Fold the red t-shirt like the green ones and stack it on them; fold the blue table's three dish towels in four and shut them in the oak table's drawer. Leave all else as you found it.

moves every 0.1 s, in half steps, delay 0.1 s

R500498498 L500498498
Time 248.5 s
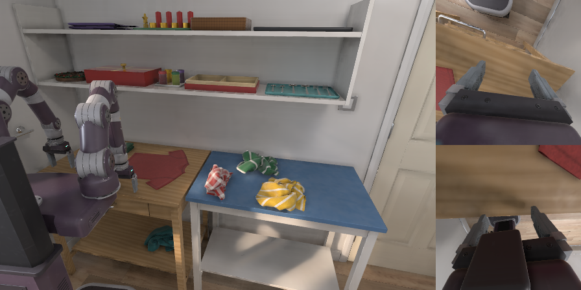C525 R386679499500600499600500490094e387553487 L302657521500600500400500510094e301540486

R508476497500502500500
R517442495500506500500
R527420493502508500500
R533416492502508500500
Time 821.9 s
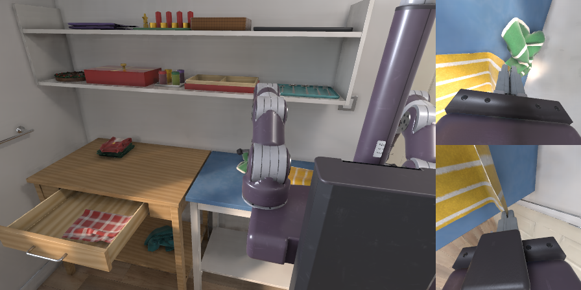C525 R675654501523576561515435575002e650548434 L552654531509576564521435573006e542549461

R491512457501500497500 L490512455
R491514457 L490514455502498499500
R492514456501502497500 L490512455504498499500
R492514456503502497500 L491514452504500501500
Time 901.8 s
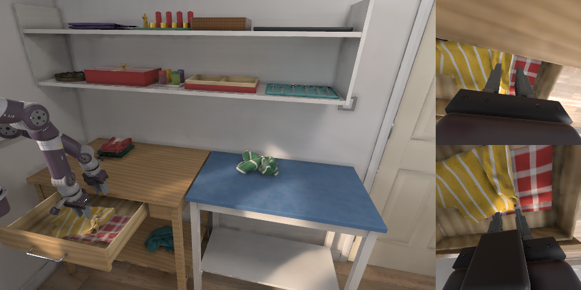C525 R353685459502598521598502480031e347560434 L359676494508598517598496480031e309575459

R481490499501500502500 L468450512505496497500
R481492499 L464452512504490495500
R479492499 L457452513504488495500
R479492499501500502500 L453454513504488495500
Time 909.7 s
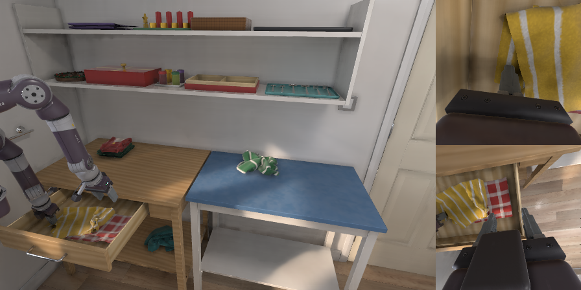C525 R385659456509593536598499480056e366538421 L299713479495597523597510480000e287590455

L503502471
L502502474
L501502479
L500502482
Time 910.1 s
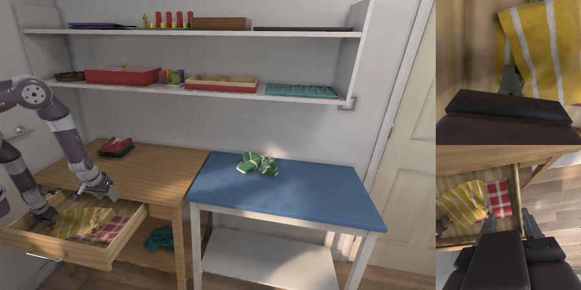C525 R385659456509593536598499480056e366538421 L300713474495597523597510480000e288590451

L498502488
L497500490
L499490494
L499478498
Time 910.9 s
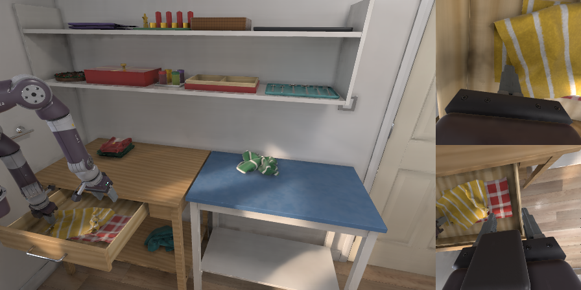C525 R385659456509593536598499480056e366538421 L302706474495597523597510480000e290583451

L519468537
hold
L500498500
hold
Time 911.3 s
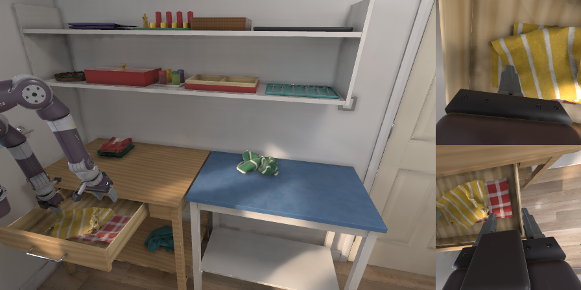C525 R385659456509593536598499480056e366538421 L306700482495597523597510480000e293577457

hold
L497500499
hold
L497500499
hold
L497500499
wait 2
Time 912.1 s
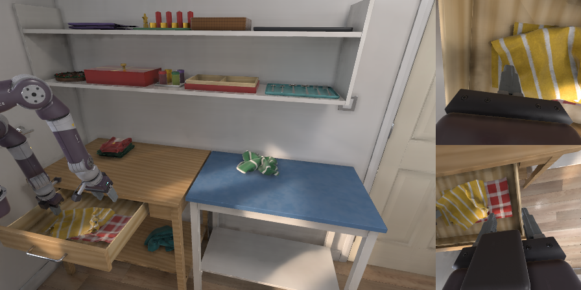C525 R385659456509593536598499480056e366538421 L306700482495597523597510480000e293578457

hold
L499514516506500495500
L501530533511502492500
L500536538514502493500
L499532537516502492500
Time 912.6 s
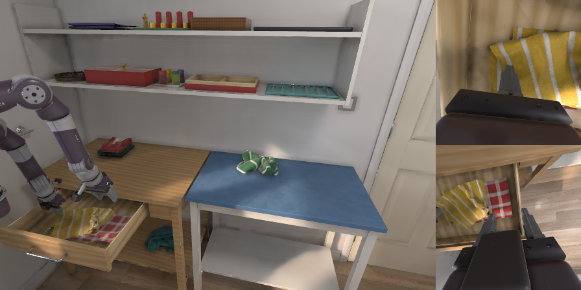C525 R385659456509593536598499480056e366538421 L306703485498596526598508480000e290582457

L499518523
hold
hold
hold
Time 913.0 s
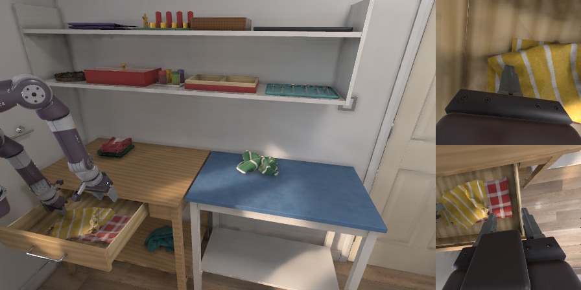C525 R385659456509593536598499480056e366538421 L306708490501594533598506480000e286589456

hold
hold
L497506499
L497512499
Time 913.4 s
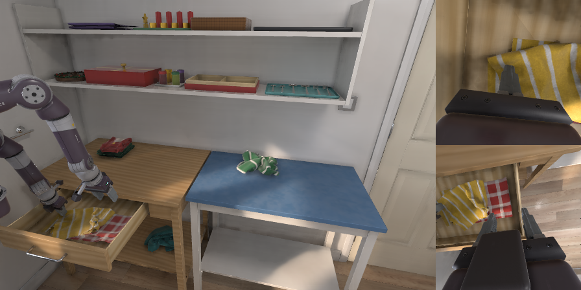C525 R385659456509593536598499480056e366538421 L306708490501594533598506479000e286589456

L497514499
L499512498
L499508498
hold
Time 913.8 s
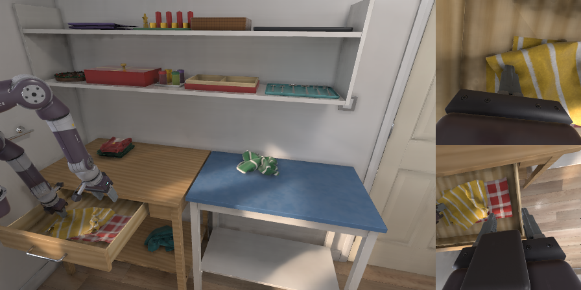C525 R385659456509593536598499480056e366538421 L306711490501594533598506479000e286592456

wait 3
L498500501
L498502501
L499502498
hold
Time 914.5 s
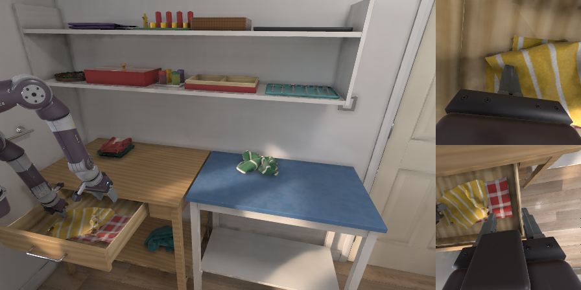C525 R385659456509593536598499480056e366538421 L306712490501594533598506479000e286593456

hold
L497502499
L497504499
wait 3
L497504508
L497504515
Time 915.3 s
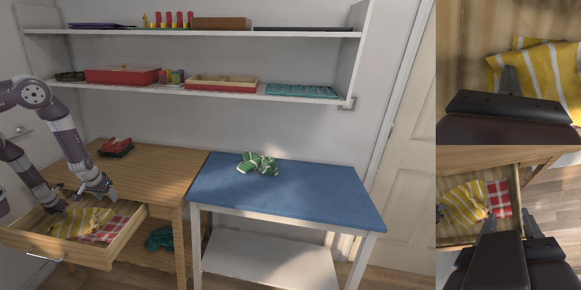C525 R385659456509593536598499480056e366538421 L306712490501594533598506479000e286593456

L497504520
L495504521
L495504521
L495504521
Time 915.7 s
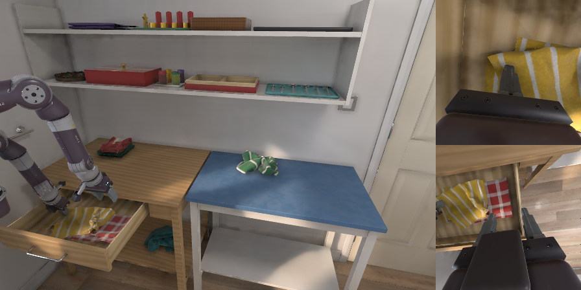C525 R385659456509593536598499480056e366538421 L306712494502594533598505479000e286593458

L493504522
L494502519
L495504512
hold
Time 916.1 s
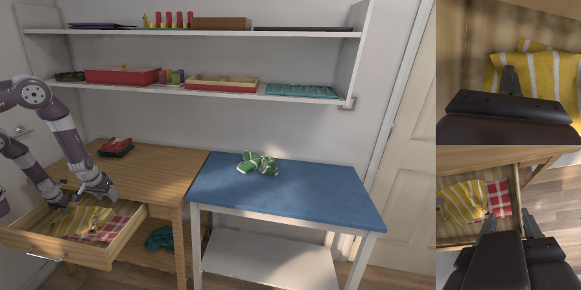C525 R385659456509593536598499480056e366538421 L306712498502594533598505479000e286594461

hold
hold
hold
L495478498
L494454497500496500514
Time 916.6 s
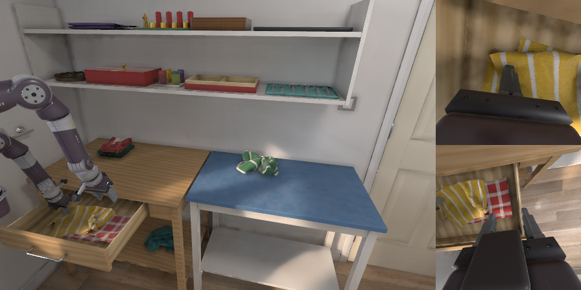C525 R385659456509593536598499480056e366538421 L306711499502594533598506479000e286594462

L493452495497486495508
L491464491493474490505
L490474489489468488500
L489478488489468488505
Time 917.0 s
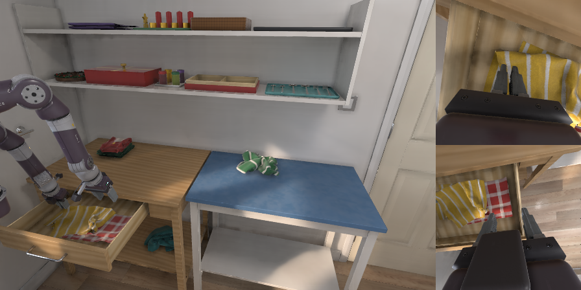C525 R385658456509593536598499480056e366538421 L305703497502595530600500492011e285585462

L488480486490468489500
L487482484488468490506
L486484482488468490500
L484486483488468490505
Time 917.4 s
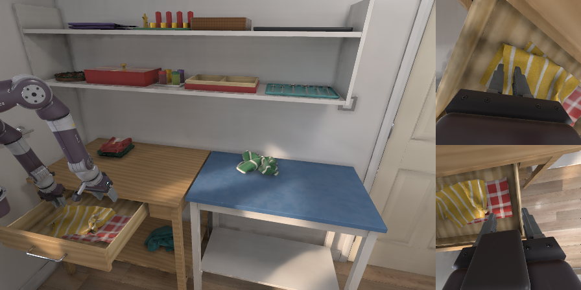C525 R385659456509593536598499480056e366538421 L303698494504597523598492517022e283579463

L484490483488468490500
L487492484489468492506
L487494484487468493500
L487496484487468493500
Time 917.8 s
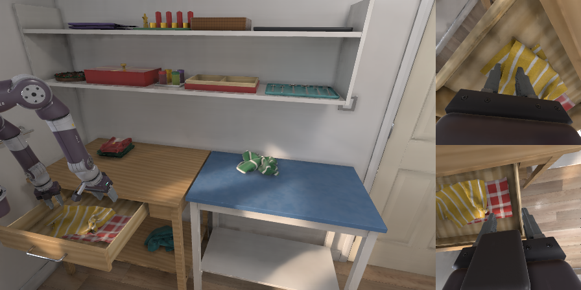C525 R385659456509593536598499480056e366538421 L300697492506598517592488538033e282575465

L488500486491466496500
L488504486492466497505
L490506485493466499500
L491508487493466499503
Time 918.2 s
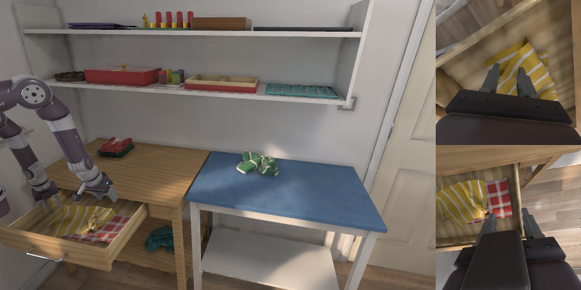C525 R385659456509593536598499480056e366538421 L298697488506599510577489563038e283573468

L489510488491466500500
L489514488493466499503
L489518488494466501500
L491520487494466501503
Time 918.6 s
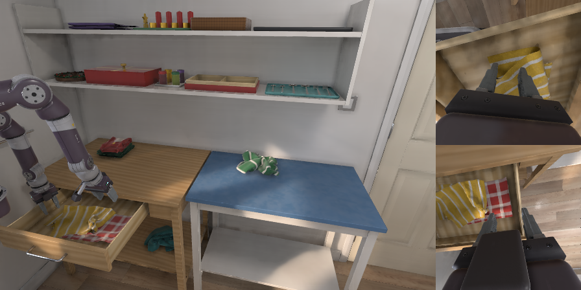C525 R385659456509593536598499480056e366538421 L296700486504600506558493581044e284574471

L491522487494466501500
L490526489494466501503
L490528489495466503500
L492526489495468503500
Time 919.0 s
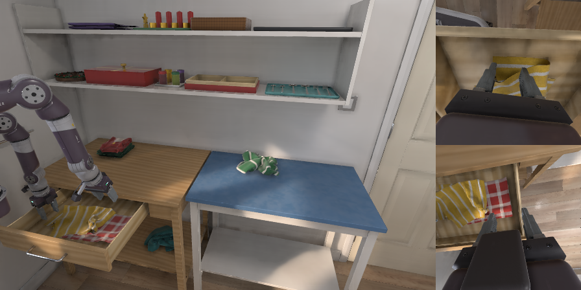C525 R385658456509593536598499480056e366538421 L294705484501600502535498594050e286579474

L495516491498480501500
L498506496500494500500
hold
L497498499
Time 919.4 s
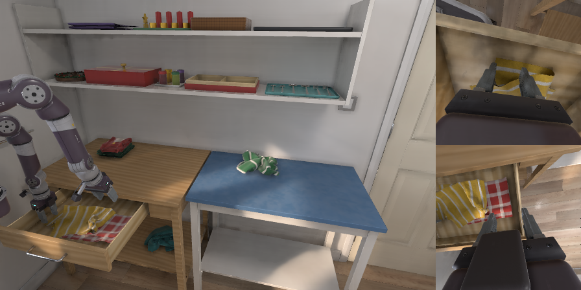C525 R385659456509593536598499480056e366538421 L294708483500600500523500597050e288583475

hold
hold
L500498500
L500496500
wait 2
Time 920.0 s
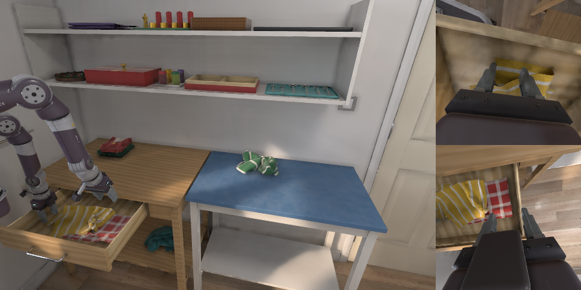C525 R385659456509593536598499480056e366538421 L294708483500600500524500597050e288582476

hold
L497508499
L498516501
L497518504
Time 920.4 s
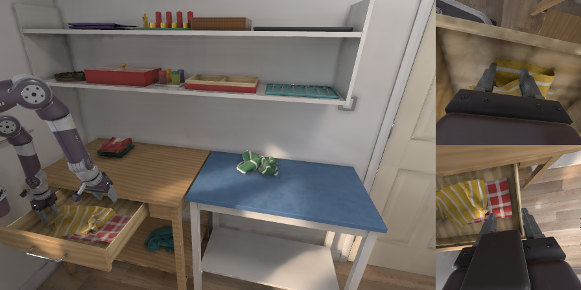C525 R385659456509593536598499480056e366538421 L294709483500600500524500597050e288583476

L497516504
L497516504
L496516502
L498510501
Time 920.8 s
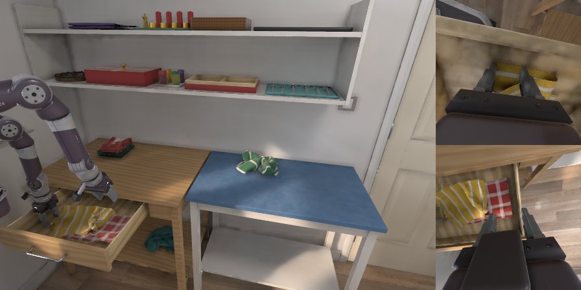C525 R385658456509593536598499480056e366538421 L293713484500600500524500597050e288587477

hold
hold
hold
L499506507500500500490
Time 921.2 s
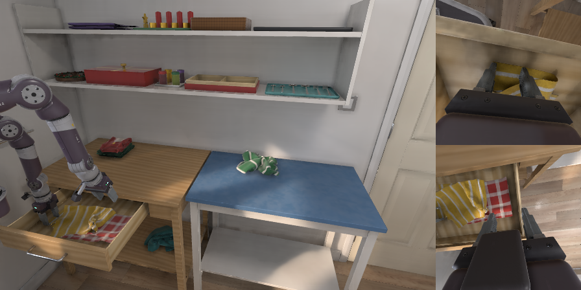C525 R385659456509593536598499480056e366538421 L294713484500600500524500597050e288587477

L501506515500500500490
L502506517500500500490
R498498501 L502506517500500500490
L501506515500500500490
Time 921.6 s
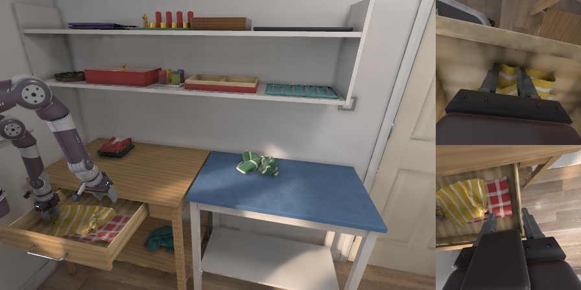C525 R385659456509593536598499480056e366538421 L294713487500600500524500597030e288587480

L501506511500500500490
L500506509500500500490
L499506507500500500490
L499506507500500500490
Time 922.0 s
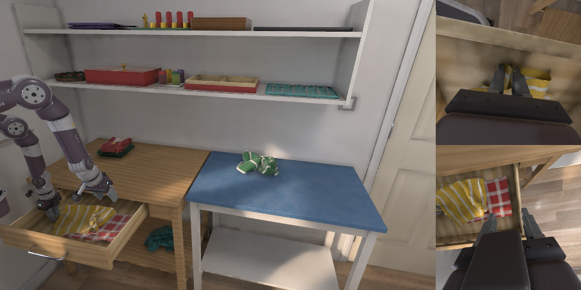C525 R385659456509593536598499480056e366538421 L295713489500600500524500597010e289587482

L499506503500498500495
L498506501500498500495
hold
hold
L503476494504500498500
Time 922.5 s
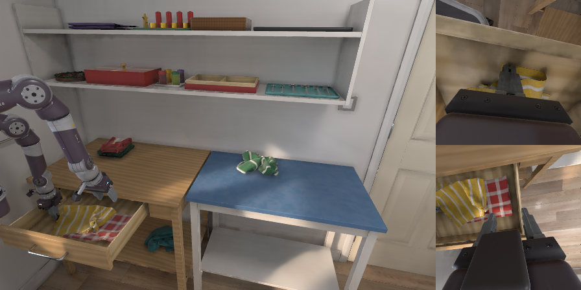C525 R385659456509593536598499480056e366538421 L295713490500600500523500597003e290587483

L509446491505500497500
L513428491507500496500
L514426488506500495500
L514428488506500495500
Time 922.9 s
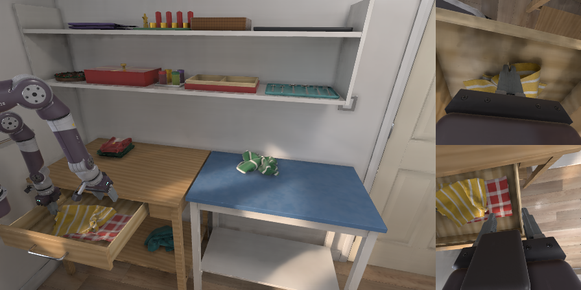C525 R385659456509593536598499480056e366538421 L297706489502600502523497597003e288579477

L511434490504500495500
L505458493
hold
hold
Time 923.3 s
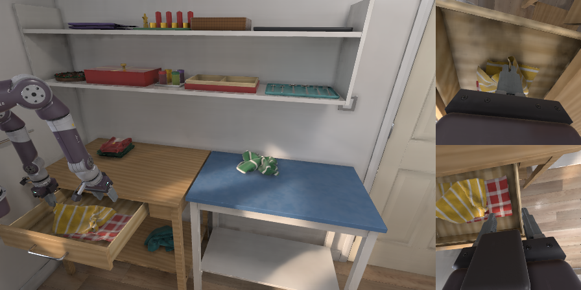C525 R385658456509593536598499480056e366538421 L300691487506600507523492597003e286567472

hold
hold
hold
hold
R496500500503492494500 L515462494504500495500
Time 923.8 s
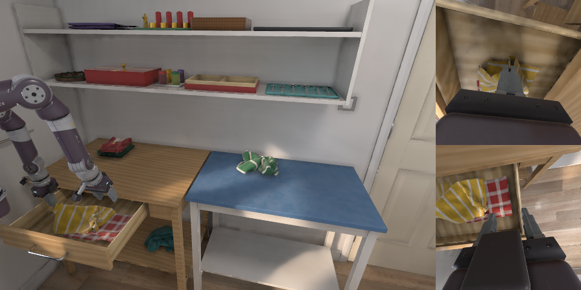C525 R385658456509593536598499480056e366538421 L300691487505600507523492597003e287566472

R493500504505484488500 L532426488508500489500
R492500502507482487500 L536412483510500488500
R492500502507482487500 L535414484508502489500
R493500504506482486500 L534414487508502489500
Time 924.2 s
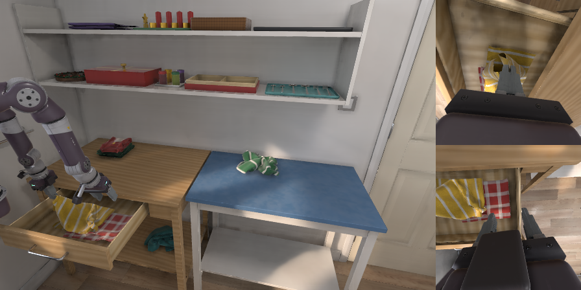C525 R384659457511591541599492490056e363540418 L306676485512599512522485596003e285556464

R494500505505482484500 L533412490507500487500
R495502503504482487500 L528412490507500487500
R494500501504482487500e491510491 L525410491507500487500
R494500501505484484500e494508497 L522410491507500487500
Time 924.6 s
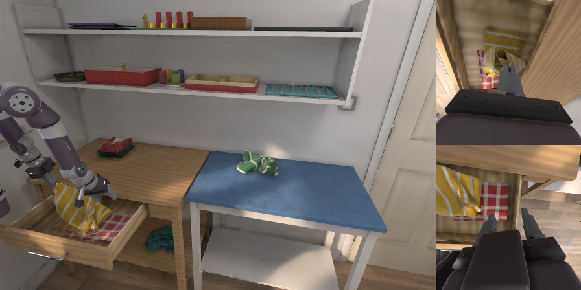C525 R383660458514588545598483502056e360542416 L312660483520596518521478595003e281541455

R495500503504484482500 L523408492507500487500
R495502503504484482500 L522406495509500486500
R496502500503484485500 L522406495509500486500
R496500502502484483500 L521406496508502485500
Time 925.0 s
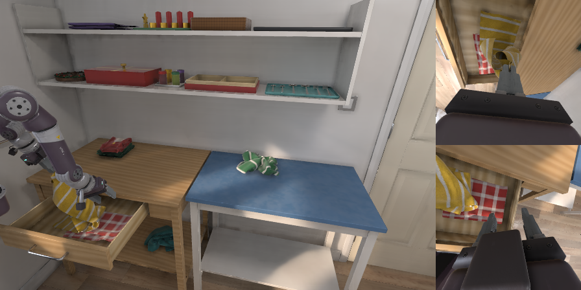C525 R382660459520584551594469515056e358545415 L318638482530592524518469593003e274527447

R496500502502484483500 L517406498508502485500
R497500504504484482500 L512406501509500486500
R496502502504484482500 L508408503510500488500
R496500502501486481500 L504408503509500486500
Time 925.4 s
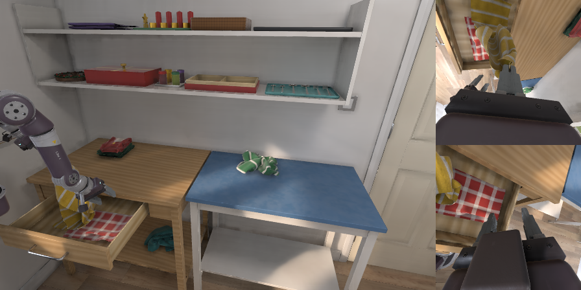C525 R382661459524580556587457525056e356547413 L321618482539587530515462591003e266514440

R496500502500488482500 L502408504510500485500
R497502504500490482500 L499410507512500485500
R497500504501490481500 L497410508514500484500
R496500505501490481500 L496412509513498486500
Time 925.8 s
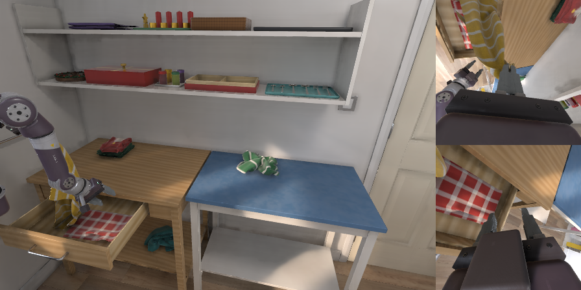C525 R382661460529576558577446532056e356549415 L321598483549579537511453587003e257504433

R496500505500490482500 L496412509513498486500
R498500505499492485500 L498418510513500486500
R499500503499492485500 L498428510511500487500
R499502503501492484500 L497428511511500490500
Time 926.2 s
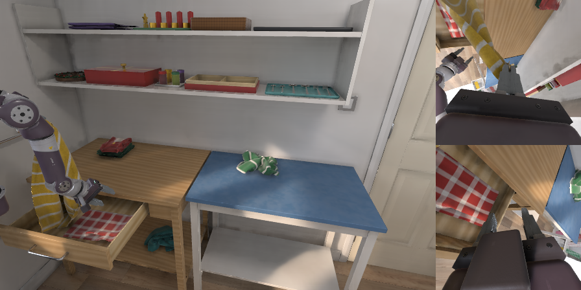C525 R381662461534572560568437538056e355551417 L321581485556570545505443582003e247499425

R497502504501492484500 L495418512511500487500
R497500506500490482495e527510556 L496412513515500485500e459506465
R496502505500486478500 L496408518518498482500e456522460
R494506505500484478494e506524524 L497408520521498480500e462524466
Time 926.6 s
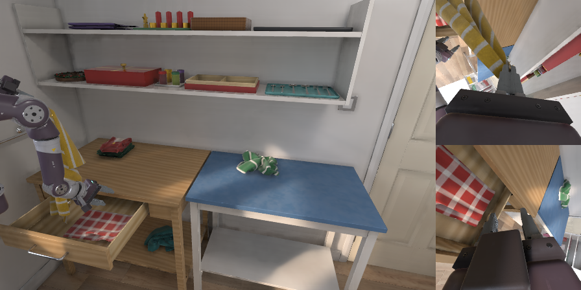C525 R381662462538568563557429542051e357553424 L320566487561561551499436577003e239497419

R497498506501484477500e502522517 L496402522525498478500
R495502503501486477494 L495404525526498480500e482504478
R494504505501486477500 L496406527526496480500
R494502505501488481500e500522513 L497422524521496484500
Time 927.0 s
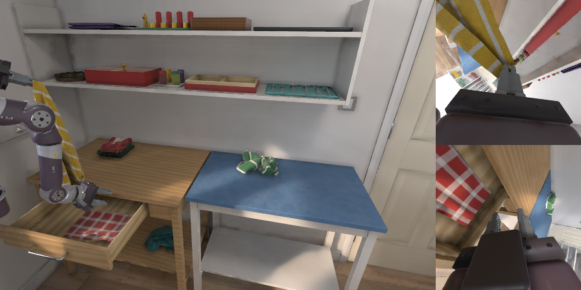C525 R380663463542560568537420548039e358559428 L320543492568539562486423563003e232501412

R496502500500494491500 L496462513511498492500e497500495
hold
hold
hold
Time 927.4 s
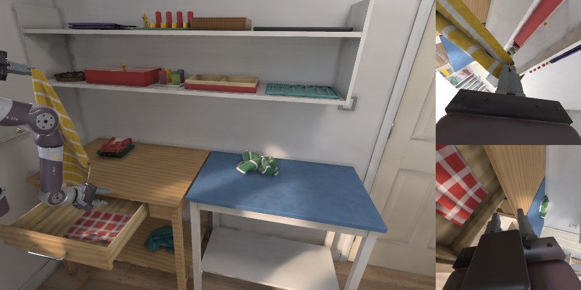C525 R379663464543557570530418549039e359561430 L319536495569531565481420557003e232501411

hold
R500498500
hold
hold
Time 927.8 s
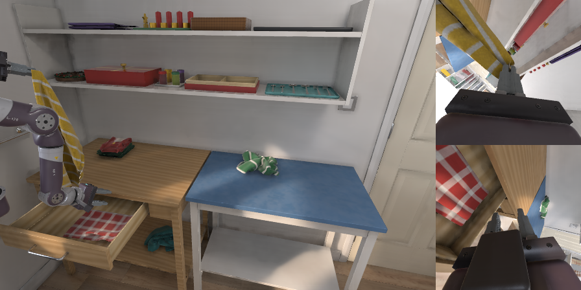C525 R379663464543557570530418549039e359561430 L319536495569531565481420557003e232501411

R500498500
hold
hold
hold
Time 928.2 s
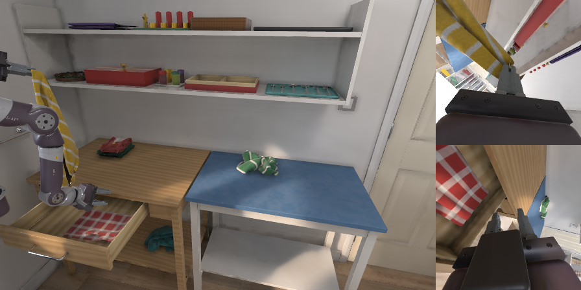C525 R380663464543557570530418549039e359561430 L319536495569531565481420557003e232501411

hold
hold
hold
hold
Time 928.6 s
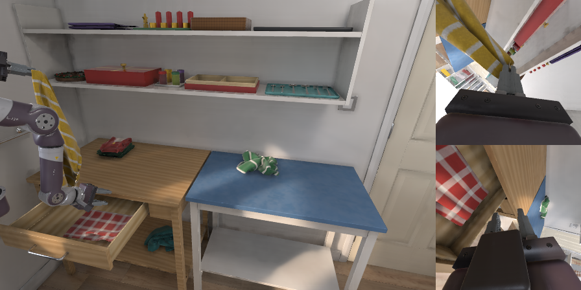C525 R380663464543557570530418549039e359561430 L319536495569531565481420557003e232501411

hold
hold
hold
hold
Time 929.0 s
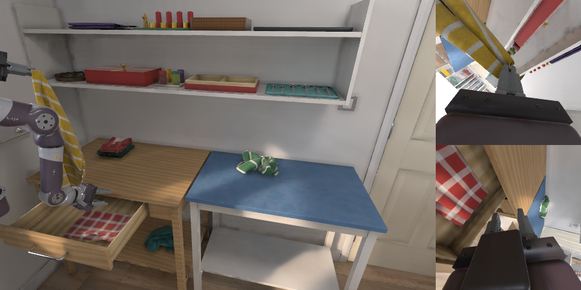C525 R380663464543557570530418549039e359561430 L319536495569531565481420557003e232501411

hold
hold
hold
hold
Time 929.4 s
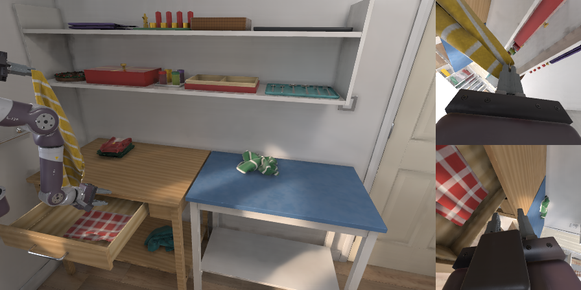C525 R380663464543557570530418549039e359561430 L319536495569531565481420557003e232501411

hold
hold
hold
hold
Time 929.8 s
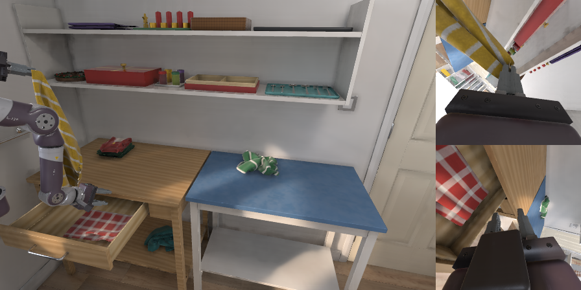C525 R380663464543557570530418549039e359561430 L319536495569531565481420557003e232501411

hold
hold
hold
hold
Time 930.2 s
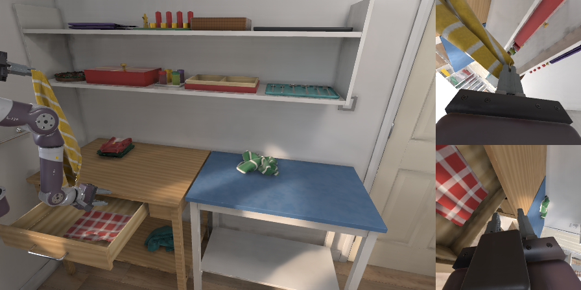C525 R380663464543557570530418549039e359561430 L319536495569531565481420557003e232501411

hold
hold
hold
hold
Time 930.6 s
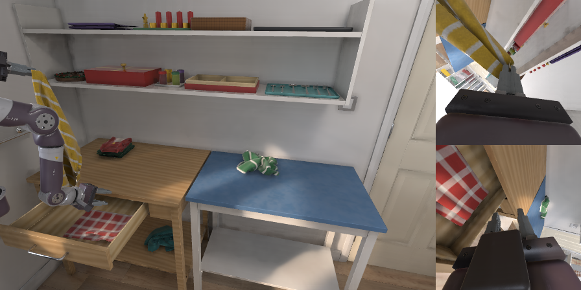C525 R380663464543557570530418549039e359561430 L319536495569531565481420557003e232501411

hold
hold
hold
B500499500
